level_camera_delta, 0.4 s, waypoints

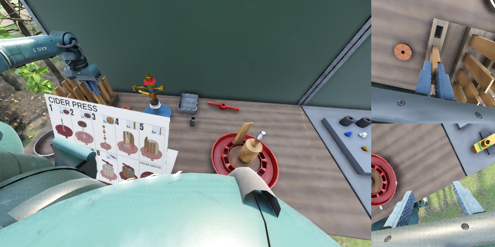R 478 224 65, 10 96 25, 93 0 -37, 66. L -421 390 516, -1 100 -1, -100 -1 6, 8. Base. Head 22 50. Camera 535, 0 77 64, 100 0 0

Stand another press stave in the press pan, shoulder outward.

R500500500 L500495500501500500492 B500500500 E500500
